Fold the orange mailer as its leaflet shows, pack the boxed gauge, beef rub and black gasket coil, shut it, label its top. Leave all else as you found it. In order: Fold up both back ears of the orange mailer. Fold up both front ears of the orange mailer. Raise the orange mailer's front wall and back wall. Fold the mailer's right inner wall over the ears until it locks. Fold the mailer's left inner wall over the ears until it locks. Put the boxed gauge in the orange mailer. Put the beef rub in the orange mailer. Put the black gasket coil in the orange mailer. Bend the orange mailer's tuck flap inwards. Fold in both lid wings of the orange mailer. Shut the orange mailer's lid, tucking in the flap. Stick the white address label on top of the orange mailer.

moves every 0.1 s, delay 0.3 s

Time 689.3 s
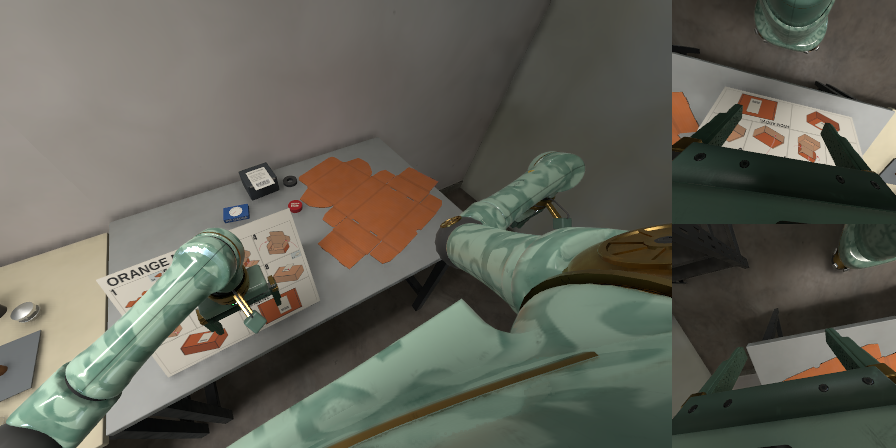C551 R617647358500600500414501450110e558598315 L458638297500600501413500450110e415600241

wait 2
R501500499499498499500
R504499498497496496500
R506499498495493494500
R508499497494490492500
R510497497492487489500
R512496497489484487500e502506493 L500499499
R514495497487481485500e504507491
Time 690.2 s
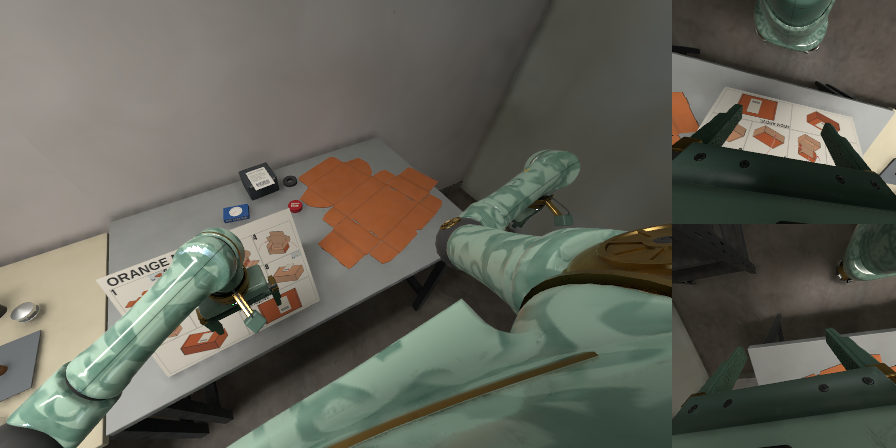C551 R619647357507600495418503443110e558599315 L458638297500600501413500450110e415600241

R516493498485478483500e503508491
R516491500482476481500e502508491
R515488503479473479500e503509489
R514485507477471477500e503509488
R511483511475469476500e503510486
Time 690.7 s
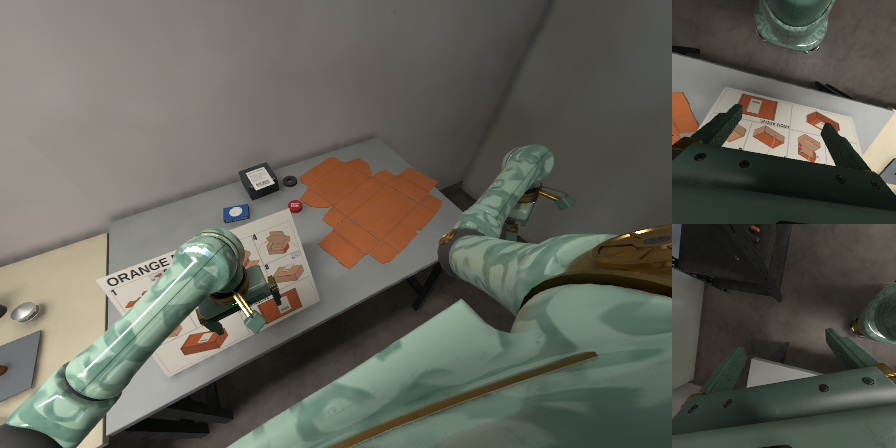C551 R626644356537591480443506418110e559601312 L458638297500600501413500450110e415599241

R505483516472466475500e503510485
R498483522469465473500e503511483
R489484527466463470500e504511481
R478487532464462468500e504512479
R465491538461460465500e505512478
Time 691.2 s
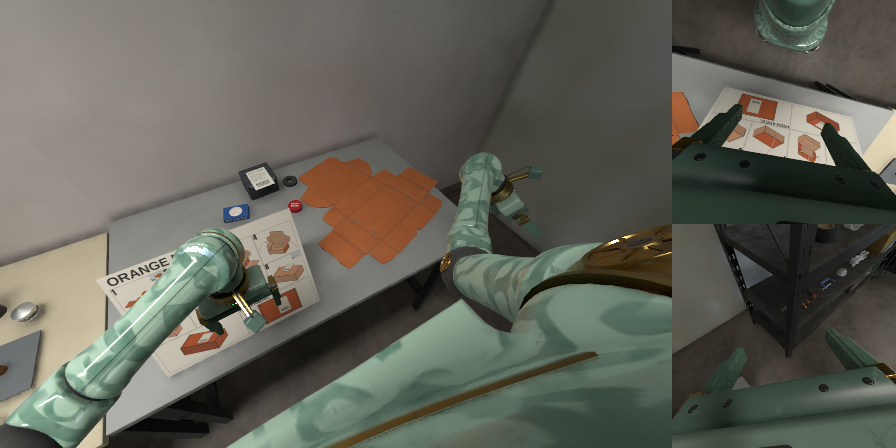C551 R631636362583553481493476403110e561606305 L458638297500600501413500450110e415600241

R448495545458456461500e505512476
R429496554457451456500e506510476
R418496556462452457500e507507480
R417494551469457461500e507505486
R420491544476462464500e507503491
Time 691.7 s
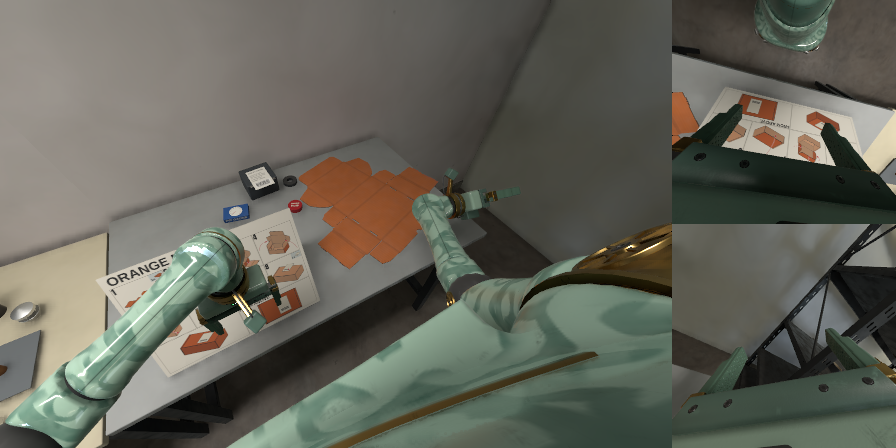C551 R612630383593494536513413452110e563612295 L458638297500600501413500450110e415600241

R423490537480465466500e506501495
R425491529483467467500e506500497
R426493521485468466500e506499498
R427497513486469465500e507499499
R429502505488469466500e508498501
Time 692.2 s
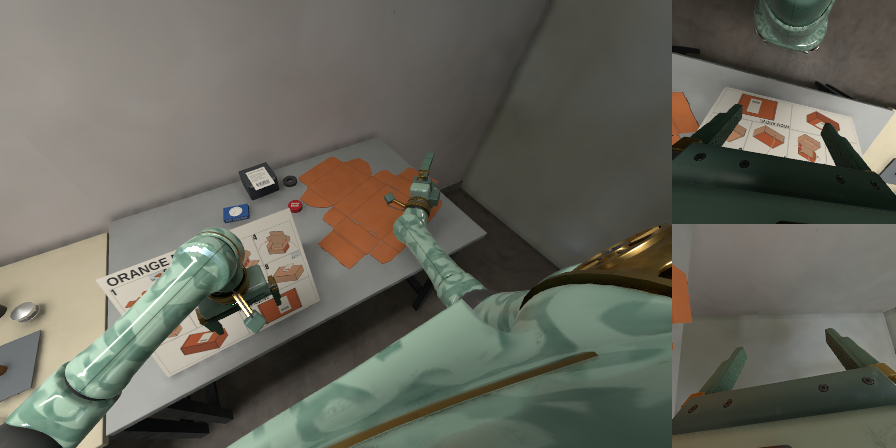C551 R569628406533481592462408494110e565615289 L458638297500600501413500450110e415600241

R430504497489468468500
R429503490490467471500
R424500483488464478500
R423497475484464489500e525481529
R431497468479469497500e527475535 L500500500
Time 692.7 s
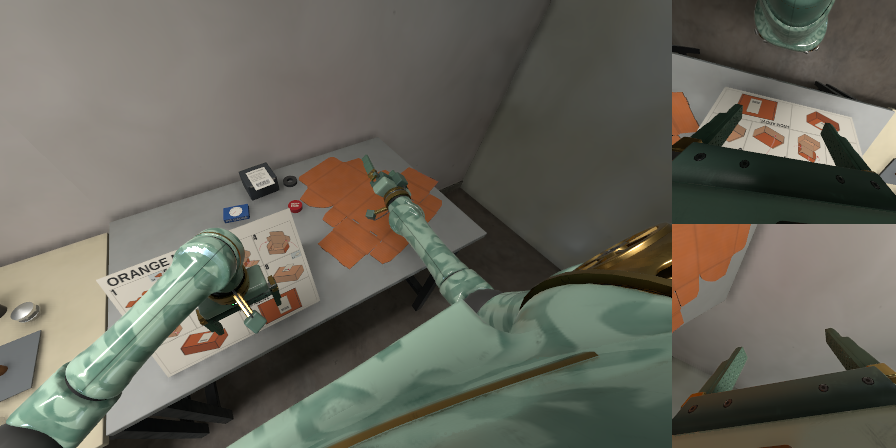C551 R531630409471503596421443477110e568614289 L458638297500600501413500450110e415600241

R446503464475476499500e525470536
R461509463475480496500e521468535
R474514463478483490500e516468533
R486518465481484485500e511468531
R498519468484486481500e507469528
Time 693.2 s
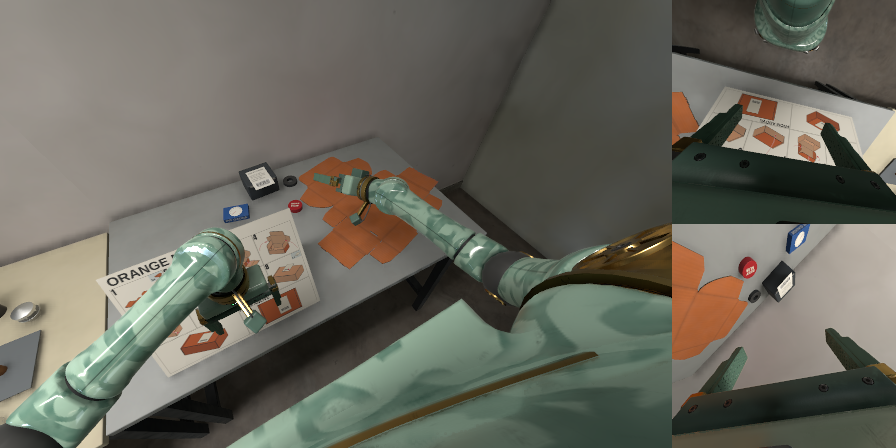C551 R496633394430538561431443455110e578605302 L458638297500600501413500450110e415600241

R510519472486487478500e505470525
R520518477488489477500e504472523
R528515481490491478500e504473520
R534513485491493478500e505474516
R538510488492494479500e504476513
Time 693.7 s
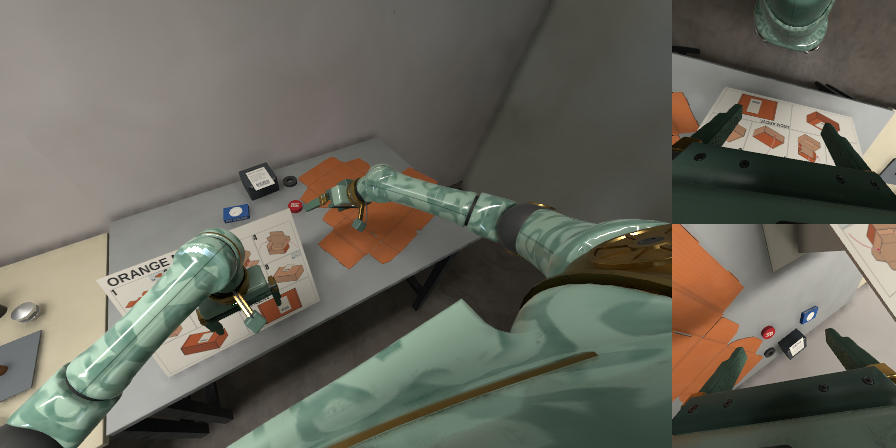C551 R495645376438574527425454453110e583590316 L458638297500600501413500450110e415600241

R540507490493496480500e504478511
R540504492494498482500e505480509
R539502494494499483500e505482507
R536500495495499485500e504484506
R533498497496500487500e504486505
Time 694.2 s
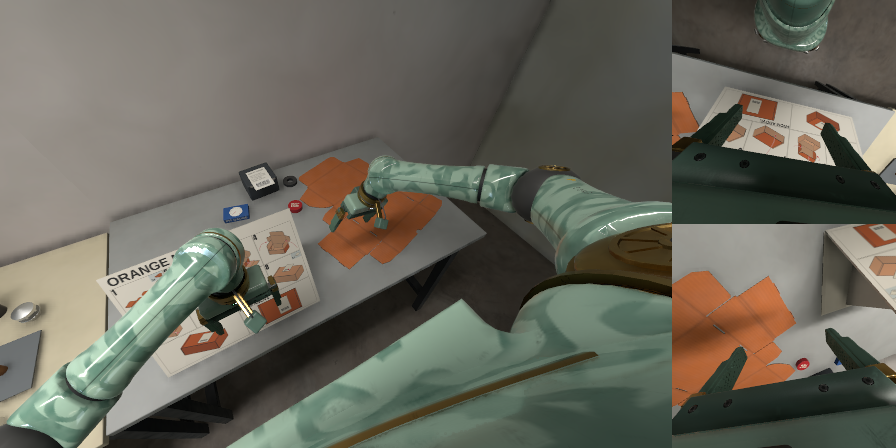C551 R514652369470595510416479449110e586577324 L458638297500600501413500450110e415600241

R528497497496500489500e503488503
R523497497497500491500e503491502
R518497498498501493500e502493502
R512499498499501495500e502496501
R506498499499500498500
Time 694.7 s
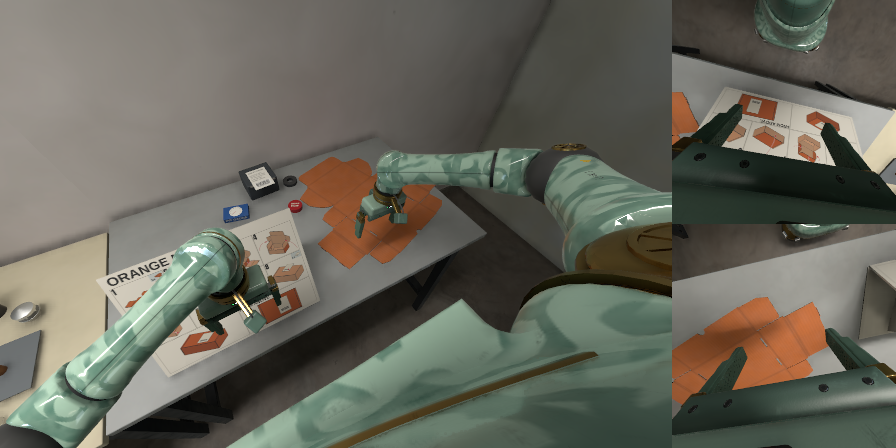C551 R532653367494600502414496449110e588570326 L458638297500600501413500450110e415600241

hold
hold
R500500500
Le493493503
Le484482509
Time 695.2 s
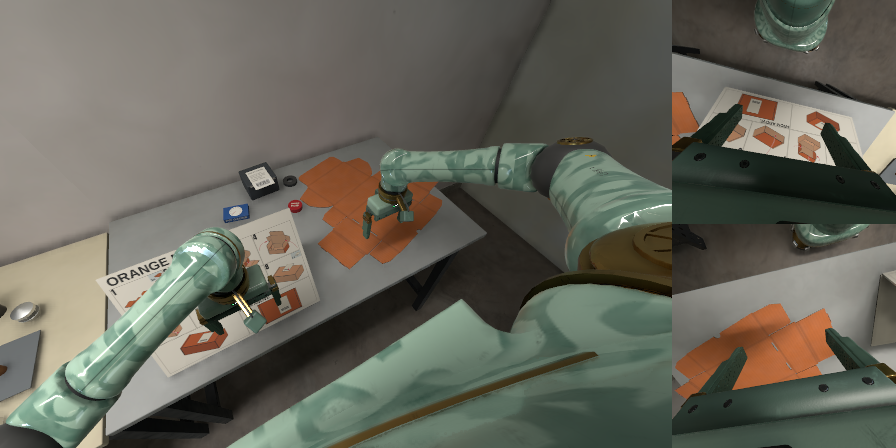C551 R537652366500600500414500450110e589567327 L458638297500600501413500450110e415600241

Le479474513
Le479470515
Le481469515
L499499500e484468515
Le489474512
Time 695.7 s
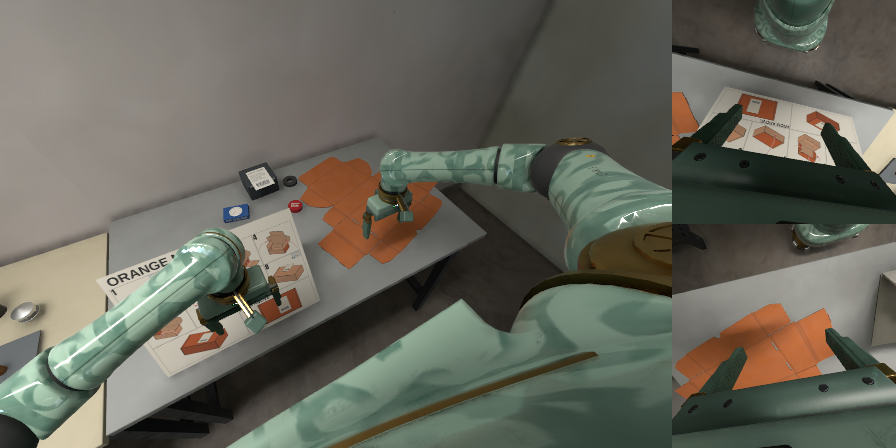C551 R537652366500600500414500450110e589567327 L458638297499600501413500450110e410593244

hold
hold
hold
hold
R500499500
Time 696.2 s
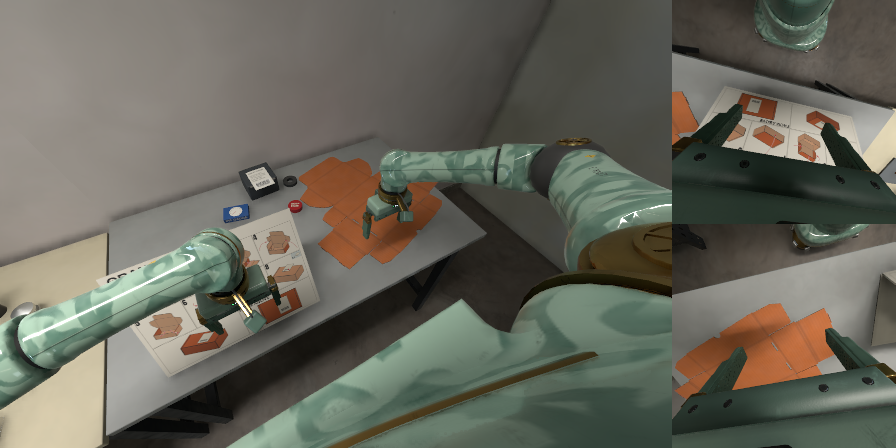C551 R537652366500600500414500450110e589567327 L458638297500600501413500450110e403580250

Re501501500 L500499500e499500501
Re502503500 Le498501502
R500499499e503504501 Le497503503
Re504504501 Le497503504
Re504505501 Le497503504
R500498500e504506501 Le497504504
Re504507501 Le496505505
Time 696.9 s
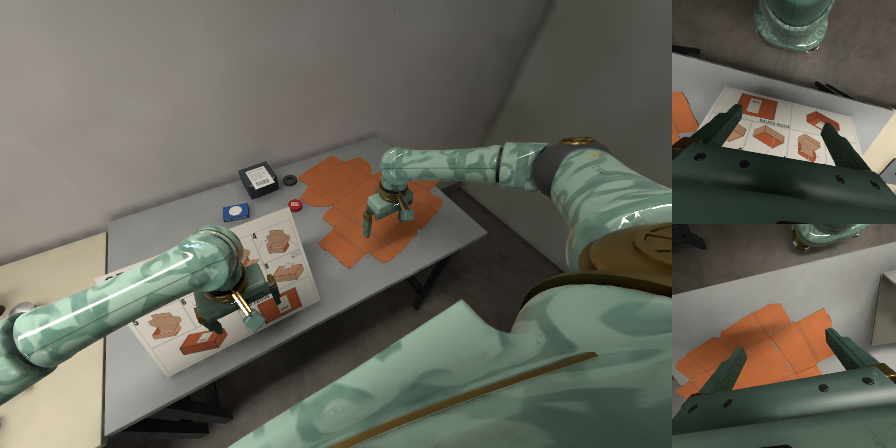C551 R537650366500600500413500450110e590566327 L458636297500600501413500450110e402579251

Re505509501 Le496506506
Re505509501 L500498500e495506507
Re505510501 Le495505507
Re505511501 Le495505508
Re505512501 Le495506508
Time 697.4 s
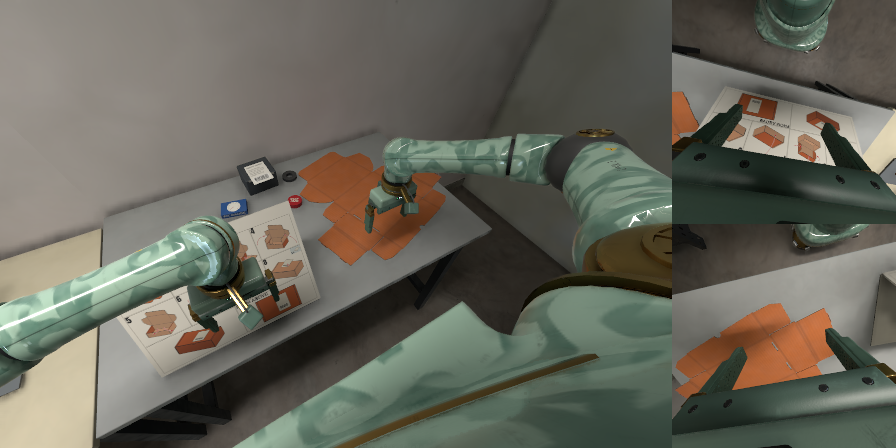C551 R538643365500600500414500450110e593563326 L459629296500600501413500450110e401575252

R501499500e505512502 Le495506508
Re505512502 Le495505509
Re504513502 Le495505509
Re504514502 Le496505509
Re504514502 Le496504509
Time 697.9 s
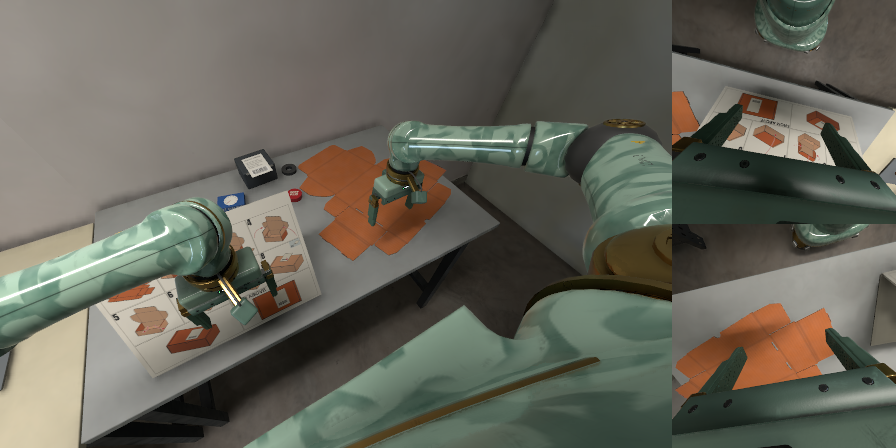C551 R539633363500600500414500450110e597558325 L460618294500600501413500450110e399567254

Re503514502 Le496504509
Re503514502 Le496503509
Re503514502 Le496503509
Re503515502 Le497504509
Re502515502 L500499500e497504508
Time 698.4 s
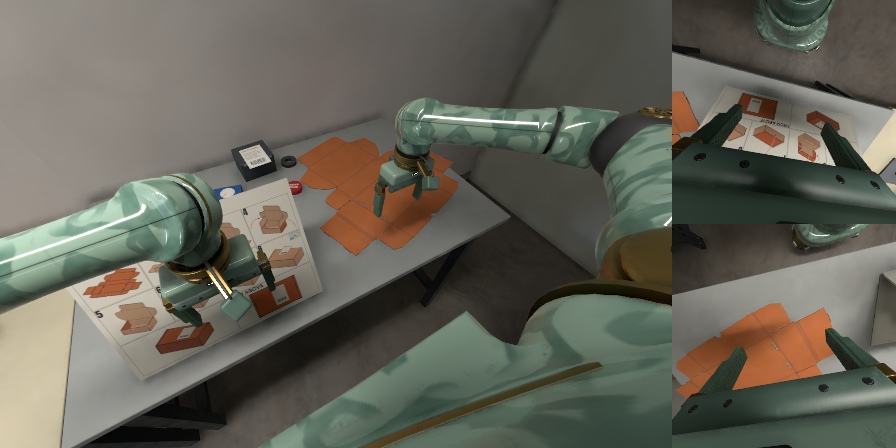C551 R541620360500600500414500450110e601554322 L462607291500600501413500450110e399558255

R500500500e502515502 Le497503508
Re502514503 Le497503508
Re502516503 Le497504508
Re501517503 L500500500e497504508
R501500500e501515503 Le498503507
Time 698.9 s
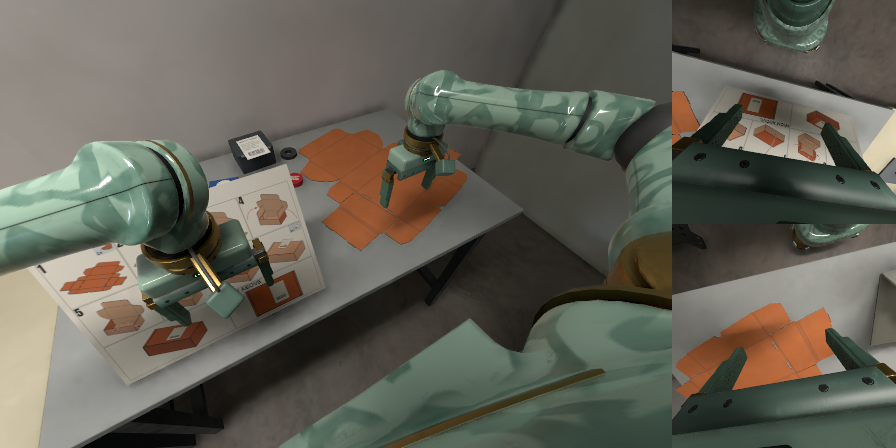C551 R543609356499600500413499450110e605550320 L464595287500600501413500451110e399548256

R501500500500500499500e500513503 Le498502506
Re500511503 Le499502504
Re500510502 Le499503504
R500500499e500509502 Le499502503
R500501499e500508502 Le499502503
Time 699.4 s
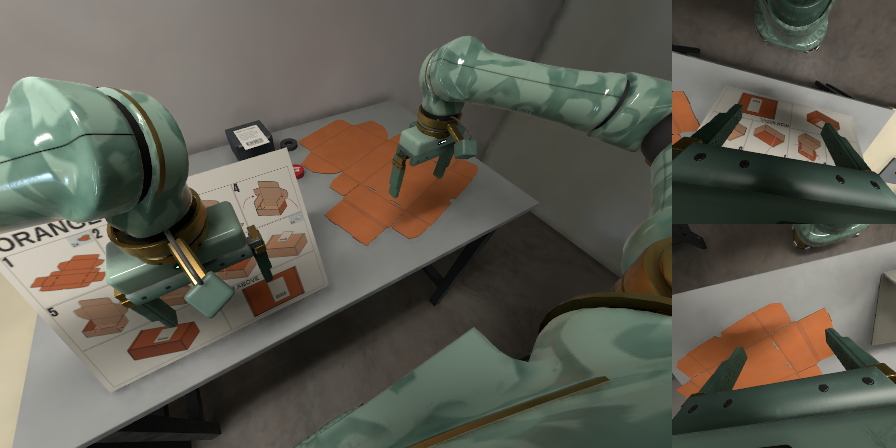C551 R545597352500600500413500450110e608546317 L466583283500600501413500450110e400538256

Re500506501 Le499502503
L500501500
Re500504501 Le500501501
hold
hold
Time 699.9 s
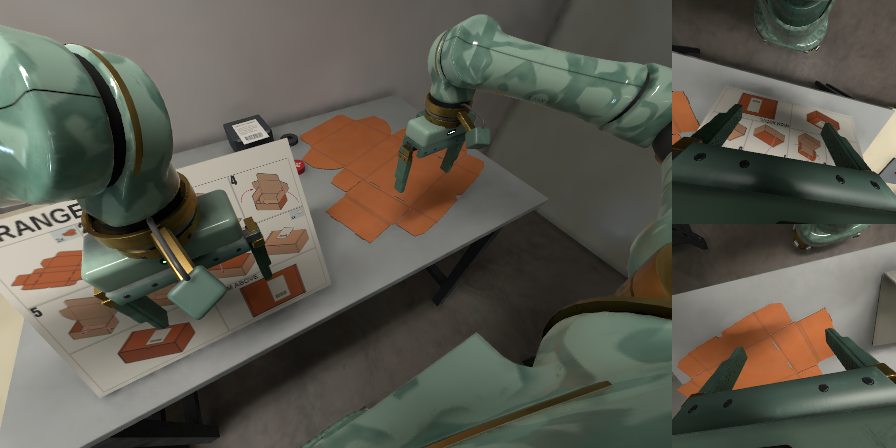C551 R546591350500600500413500450110e609544316 L467577281500600501413500450110e401533255

hold
hold
B500499500
B500496501
B500491503
B500486504
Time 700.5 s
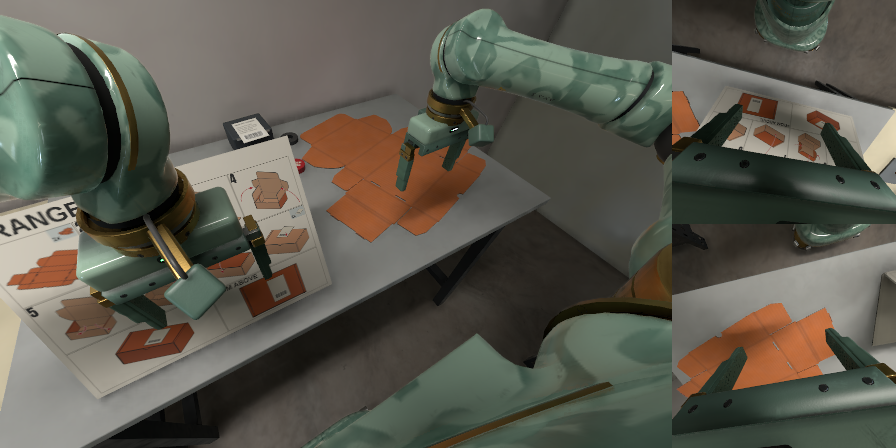C551 R547590349500600500413500450110e609544315 L468576281500600501413500451110e401532255

B500480505
B500475507
B500470509
B499466510
B499461511
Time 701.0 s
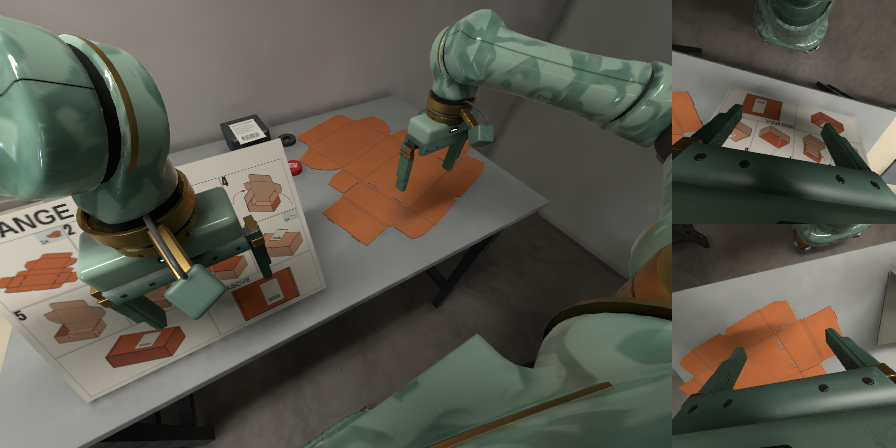C551 R547590349500600500413500450110e609544316 L468577281500600501413500451110e401532255

B500457512
B500454513
L501500500 B500451514
B500447515
B500445516
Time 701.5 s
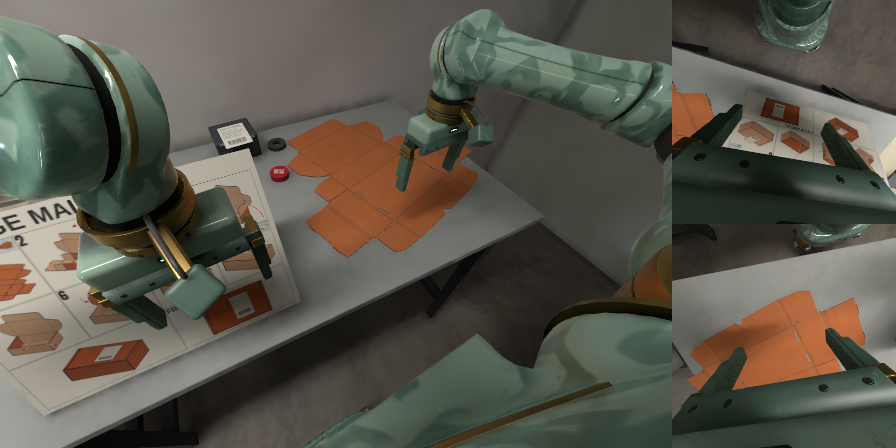C551 R547590349500600500413500450110e609544316 L468577281500600501413500451110e401532256

B500444516
B500443516
B500441517
B500440517
B500441517
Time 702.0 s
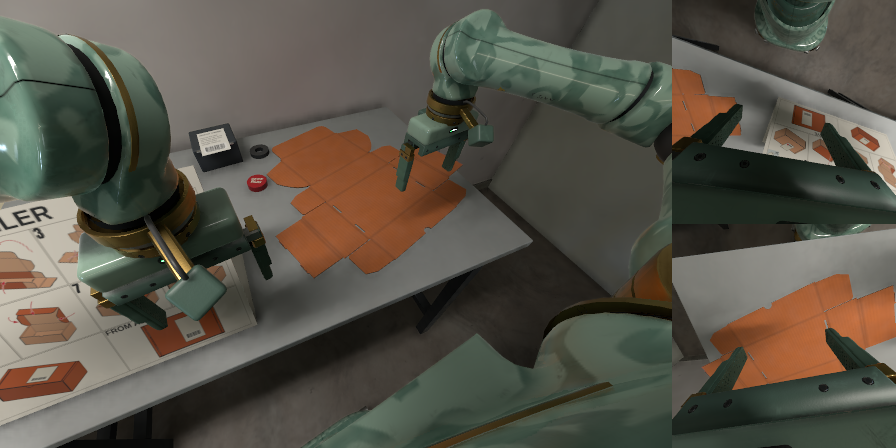C551 R547591349500600500413500450110e609544315 L468577280500600501413500451110e401532255

B500442516
B500443516
B500444516
B500447516
B500449515
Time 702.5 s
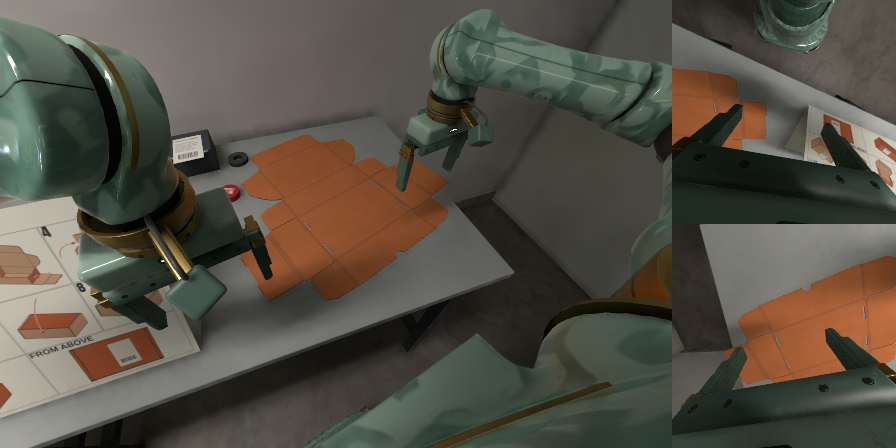C551 R547591349500600500413500450110e609544315 L468577280500600501413500451110e401532255

B500452514
B500455512
B500459511
B500464510
B500468509
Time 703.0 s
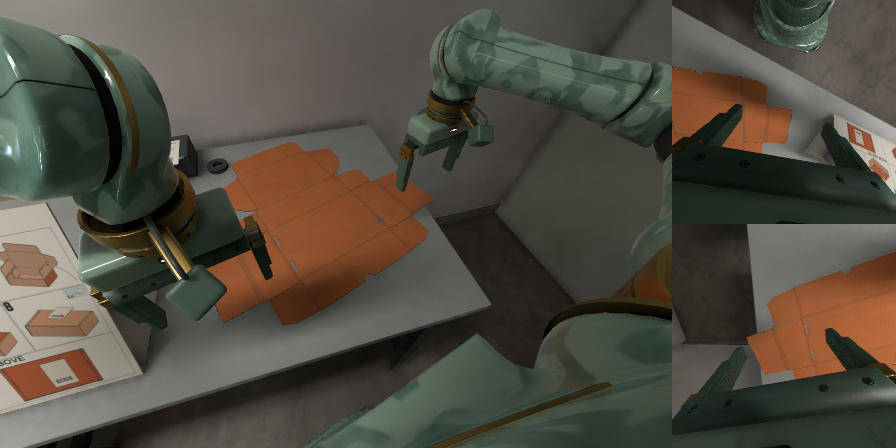C551 R547591349500600500413500450110e609544315 L468577281500600501413500451110e401532255

B500472508
B500478507
B499483505
B499489503
B500494502
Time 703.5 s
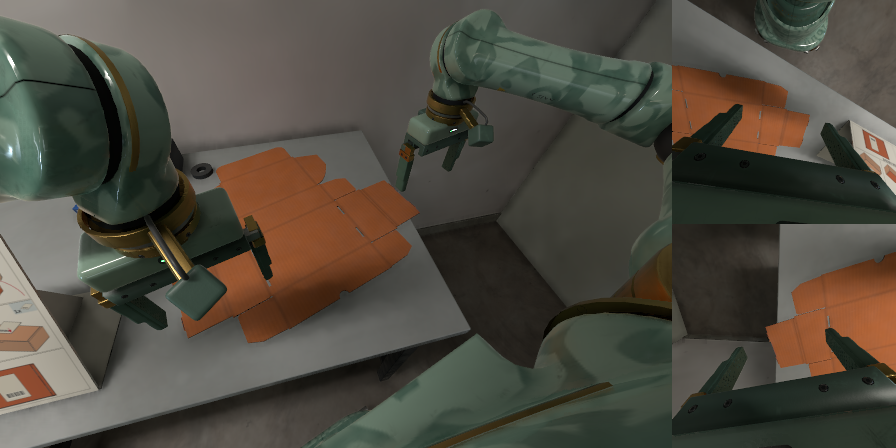C551 R547591349500600500413500450110e609544315 L468577281500600501413500451110e401532255

hold
hold
hold
hold
hold
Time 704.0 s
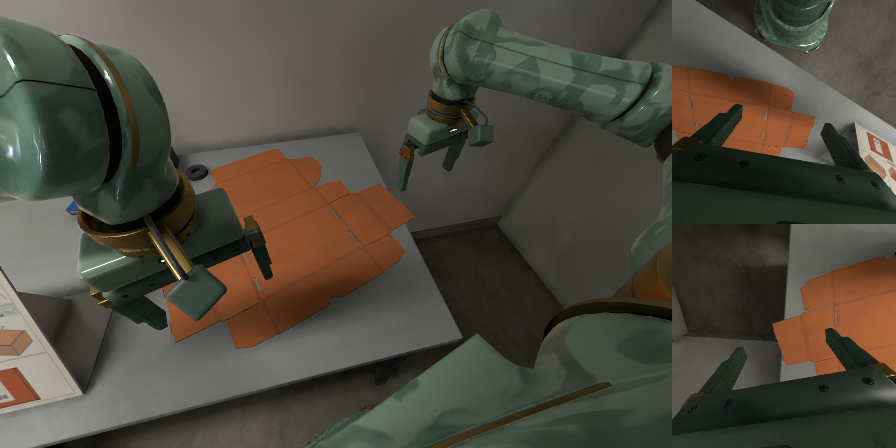C551 R547591349500600500413500450110e609544315 L468577281500600501413500451110e401532255

R500500500
hold
hold
R489507509500500501460 L489511514500500499460
R478515518499499501460 L478523529501499499460
R472519523499499501460 L471529536501499498460e491537494
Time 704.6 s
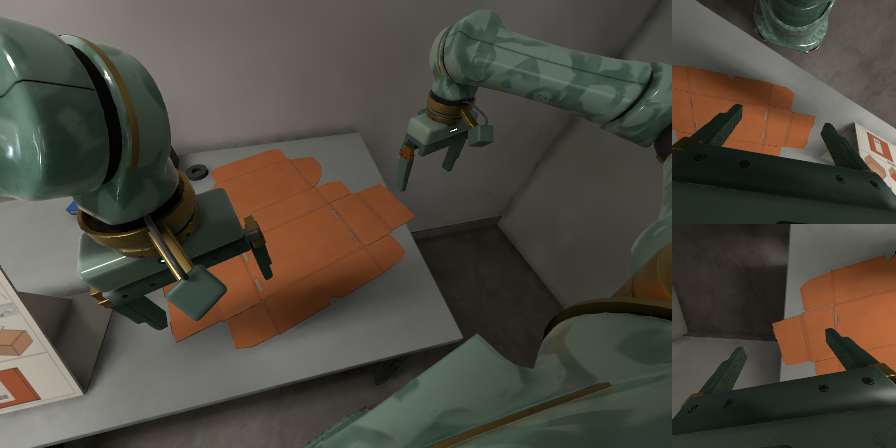C551 R547591349500600500413500450110e609544316 L468577281500600501413500451110e401532255

R473518523 L472528536501499498475e495537495
R474517522500500502500 L473528535e498535495
R474517523500500503500 L473528535502499499500e501532496
R474518523500499502460 L472528536e504530498
R473518523500499502475 L472528536502499499500
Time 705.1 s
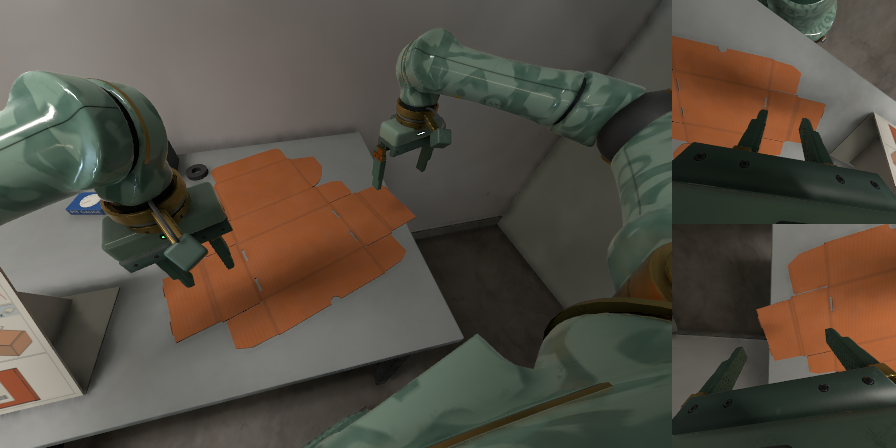C551 R535599359499600498414498449110e599549323 L456588296503600501414503449045e398545253

R473518523 L473528536
R474518522500499502500 L474528536502499499500
R473518522 L473528536502499498500
R473518523500500502500 L473528536
R473517523500500502500 L472528536502499499500
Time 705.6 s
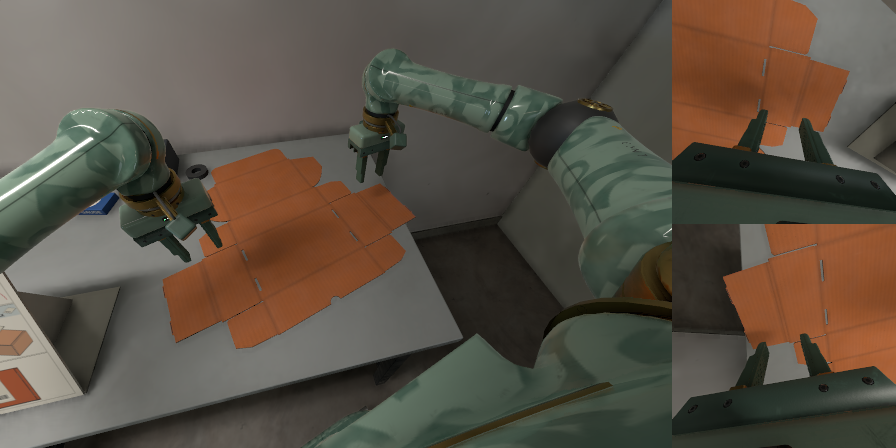C551 R521609371496600496415495448045e583555330 L442603315505600502415505448045e400560253

R476516522 L475525533
R485510514501499501500 L484516521502500500500
R494503505
L500499501
hold
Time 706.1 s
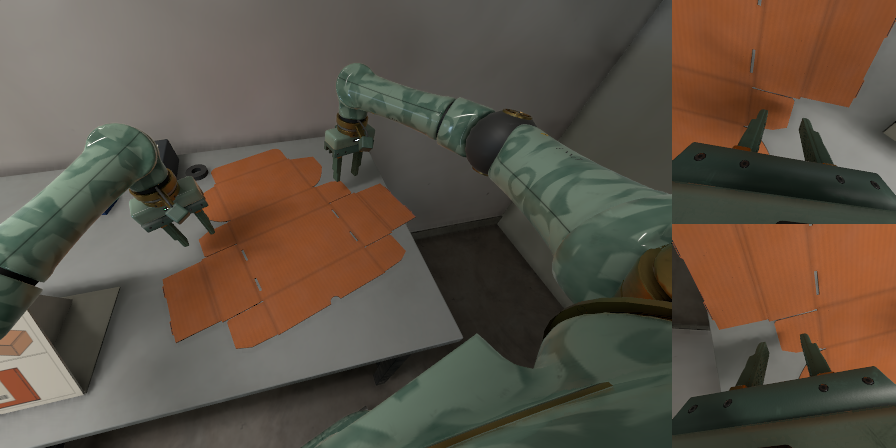C551 R508618382493600495415491448045e563560333 L428618332508600503415508447045e411567258

hold
hold
R500515500 L499515500
R500529501 L499529501
R498528500 L501528502
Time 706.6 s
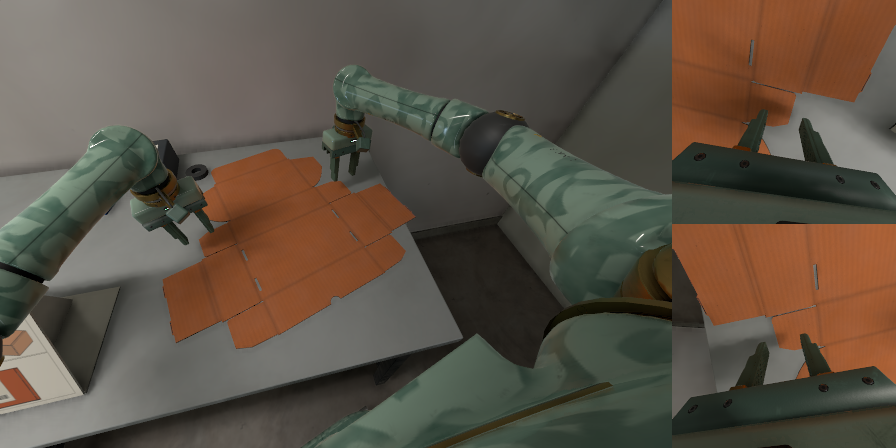C551 R507618383493600495416492447045e561561333 L427618333507600505415509448045e412567259

R496516498 L503516502
R493506495 L508507503
R491502493 L511503505
R490502494 L513503506
R493500496 L511502505
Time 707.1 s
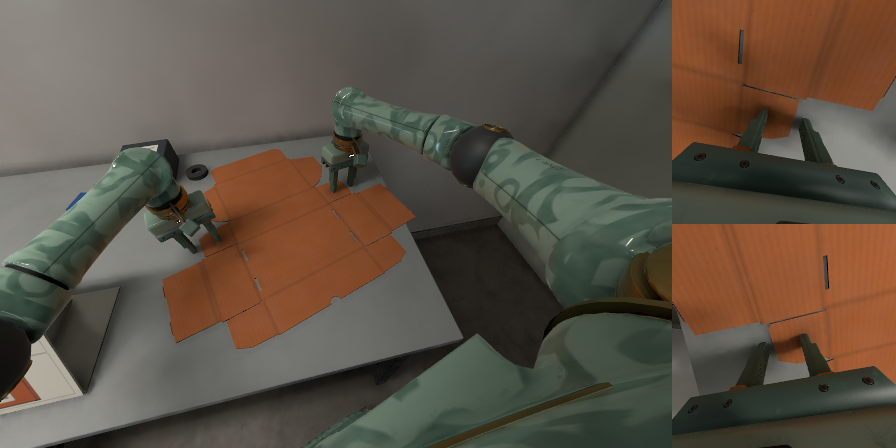C551 R506629383493600496416492447045e558565332 L427628335507600505415508448045e416571260

R494498497499500502500 L508499504501500497500
R494494497497500504500 L508496504503500495500
R494488497494500509500 L509490504506500490500
R493484496492499514500 L509484503509500485500
R492481494491499516500 L509480503510500483500
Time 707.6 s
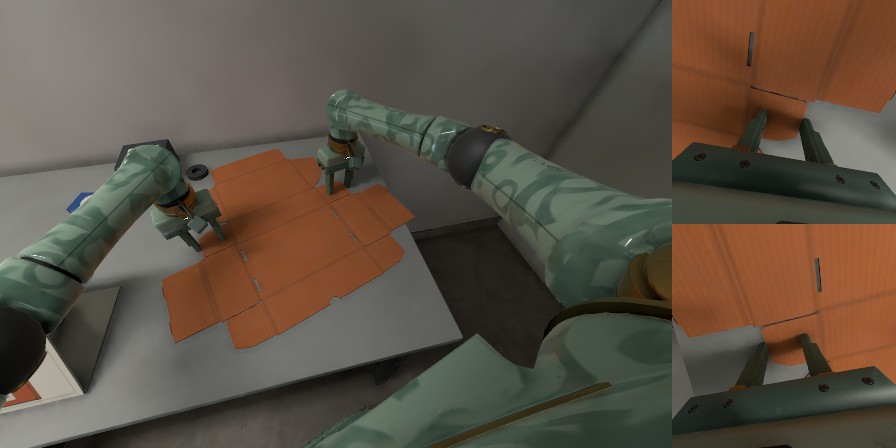C551 R504628382494600496415493447046e557566332 L429628336506600504415507447046e419570262

R491480494490500516500 L510479504510500484500
R488480492491500515500 L513479506509500486500
R485482490493500512500 L517481508507500488500
R480485487 L522483511
R475489484 L527487514502501495500
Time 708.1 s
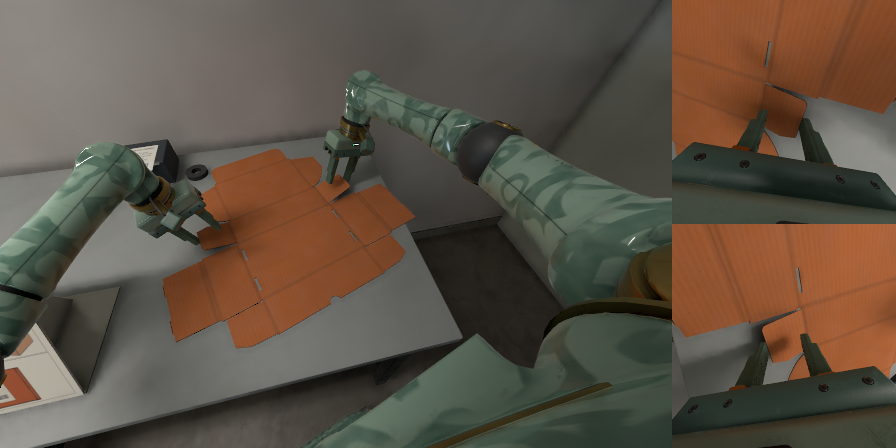C551 R503620381473595483419469450045e560564333 L430620337526595517420531449046e410572256

R469494481 L533493518
R465502478 L539500521
R463514477 L541513523
R465526478 L540526522500500498500
R473537483498499501500 L530540517
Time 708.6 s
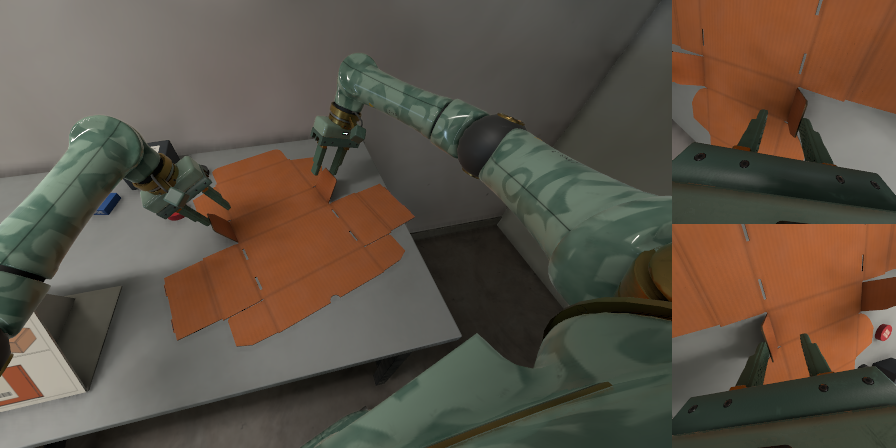C551 R493609376467592481421462451044e560562335 L439609344533592522422539451045e413569261

R481538489 L520543512
R488519491 L513520506
R495511494 L507510501
R498510498 L502508501
R500506500500500499500 L500505501500500500500
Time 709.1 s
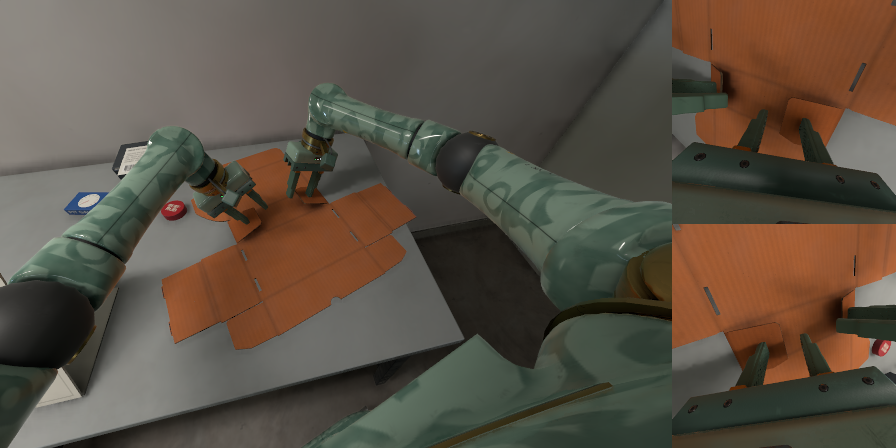C551 R479621366466591478423459451045e553567331 L455621351534592521422540451045e430568267

R506488503502500496500 L495489497498500503500
R513472508504500493500 L487473493496500506500
R525469515507500490500e511474508 L475469485494500510500
R535478517508500488500 L468478476493500513500
R541490505507500488500 L476489466492500512500
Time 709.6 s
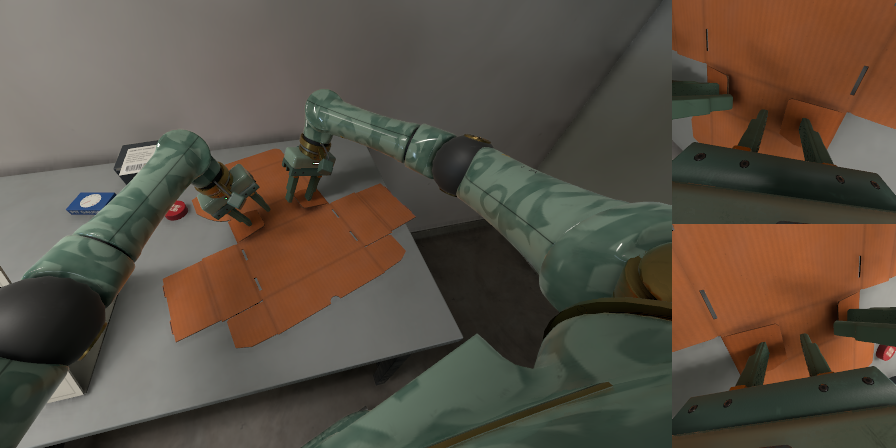C551 R479620366469593480421463451045e552568330 L455620351531593519421537451045e433567268

R541499488506500489500 L492498457493500511500
R538503474505500491500 L506503453494501509500
R535505467504500493500 L513504453495501507500
R535507466 L513506453
R536507469 L511507452498500501500
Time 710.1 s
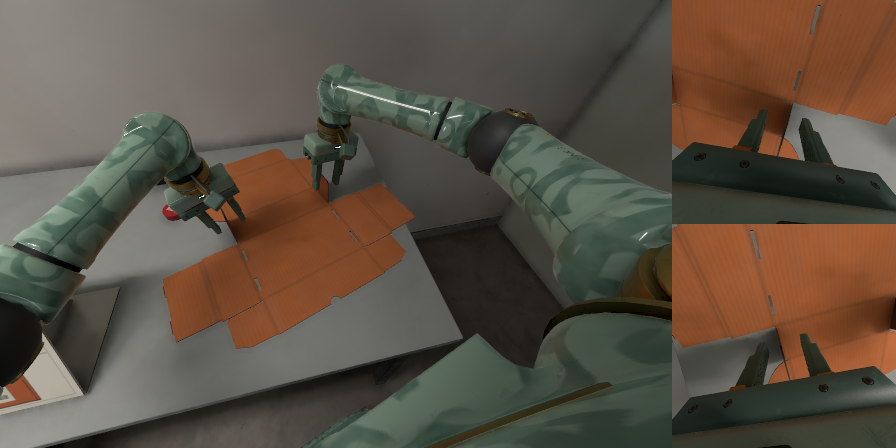C551 R498613368488599493416486447045e564560333 L445613335512599509416515447045e419568263

R538508469 L510507451
R537508470 L509507452
R538508470 L509508452
R538508470 L509508452
R538508470 L509507451
